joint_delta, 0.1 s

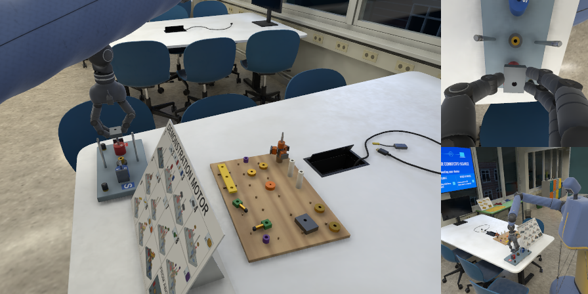R joints 107 14 -112 104 -67 12 39, 698 63 129, -2 3 -100, -77 64 3, 34, tips 0 -29 176, 15 28 178, -15 28 178. Torso joints 621. Base. Camera 123 -710 650, 71 42 -56, 51 -86 -1

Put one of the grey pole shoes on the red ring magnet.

R499502500502503496501485t500517495i500486496m500487497 B500500500
